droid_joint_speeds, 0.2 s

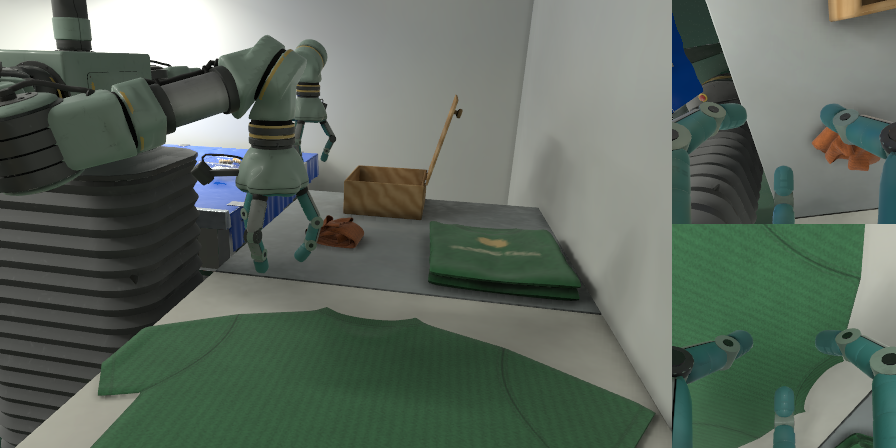R joints 86 48 -72 96 137 -132 12, 516 -288 151, 0 0 -100, 11 99 0, 57, tips 0 -36 147, 32 18 147, -32 19 147. L joints 99 68 -85 119 -124 123 27, 401 348 169, 0 0 -100, 95 31 0, 66, tips 0 41 147, 36 -21 146, -35 -21 147. Torso joints 306. Base. Camera 728 -927 408, -18 93 -30, 98 20 2

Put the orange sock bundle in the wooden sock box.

[0.00, 0.00, 0.00, 0.00, 0.00, 0.00, 0.00, 0.60, 0.000, 0.000, 0.000, 0.000, 0.000, 0.000, 0.000, 0.000, 0.000, 0.00, 0.00, 0.00, 0.00, 0.00, 0.00, 0.00, 0.53, 0.000, 0.000, 0.000, 0.000, 0.000, 0.000, 0.000, 0.000, 0.000, 0.000, 0.000, 0.000, -0.56]
